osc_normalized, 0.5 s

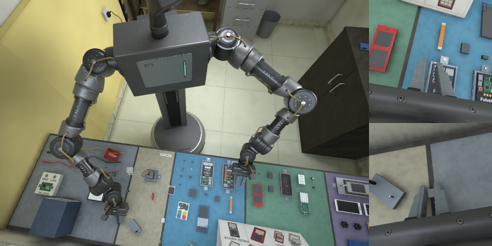R 664 -387 16, 65 -16 -74, -24 -97 0, 14. L 594 280 85, 59 -19 -79, -31 -95 0, 17. Base. Camera 644 2 1113, -40 5 -91, 17 98 -3

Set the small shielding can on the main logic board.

[0.000, 0.000, 0.000, 0.000, 0.000, 0.000, 0.85, 0.000, 0.000, 0.000, 0.000, 0.000, 0.000, 0.69, 0.000, 0.000, 0.000]
